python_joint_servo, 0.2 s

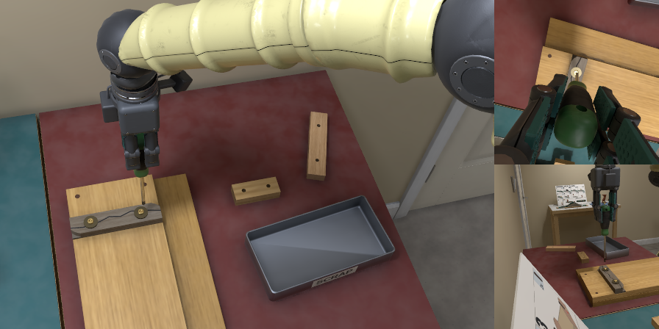R joints 141 -12 12 87 2 -53 132, 805 5 251, 1 0 -100, -90 44 -1, 31. Torso joints 661. Base. Camera 274 316 1099, 39 -41 -82, -64 -77 8
arm.servo_j([2.468, -0.209, 0.213, 1.518, 0.029, -0.917, 2.302])
arm.gripper.move(0.031)
torso.move(0.661)
base.move(0.000, 0.000, 0.000)

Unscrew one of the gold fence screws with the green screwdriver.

arm.servo_j([2.455, -0.209, 0.218, 1.509, 0.029, -0.911, 2.290])
arm.gripper.move(0.000)
